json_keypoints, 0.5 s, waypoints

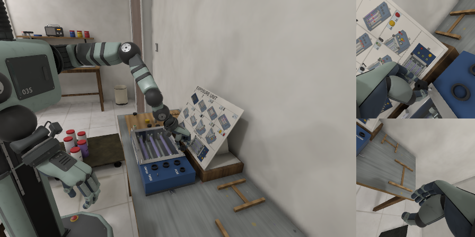R 444 -252 1040, 0 0 -100, 100 0 0, 35, tips 12 15 104, 17 62 105, 3 63 105, -10 63 102. L 615 183 913, 1 0 -100, -86 -50 -1, 10, tips 14 -24 104, 13 -56 105, 6 -37 52, -8 -36 47. Base. Camera 695 -518 1376, -14 90 -42, 99 17 4
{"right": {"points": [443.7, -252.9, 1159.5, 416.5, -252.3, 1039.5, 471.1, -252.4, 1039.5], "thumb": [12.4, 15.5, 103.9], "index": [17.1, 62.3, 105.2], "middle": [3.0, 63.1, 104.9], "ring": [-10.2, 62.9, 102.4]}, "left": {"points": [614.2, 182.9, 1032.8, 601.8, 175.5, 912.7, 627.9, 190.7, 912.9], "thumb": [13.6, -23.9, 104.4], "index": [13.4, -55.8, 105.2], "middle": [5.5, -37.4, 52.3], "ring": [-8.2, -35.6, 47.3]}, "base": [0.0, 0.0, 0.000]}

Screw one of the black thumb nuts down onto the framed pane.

{"right": {"points": [443.8, -253.0, 1159.5, 416.3, -252.3, 1039.5, 471.3, -252.5, 1039.5], "thumb": [12.4, 15.3, 104.0], "index": [16.3, 62.4, 105.0], "middle": [3.0, 63.1, 104.8], "ring": [-10.2, 63.1, 102.4]}, "left": {"points": [613.8, 183.6, 1025.7, 606.1, 178.7, 905.6, 623.3, 188.8, 905.8], "thumb": [15.0, -40.7, 99.3], "index": [14.8, -40.2, 100.2], "middle": [5.5, -37.5, 52.2], "ring": [-8.1, -35.2, 47.2]}}
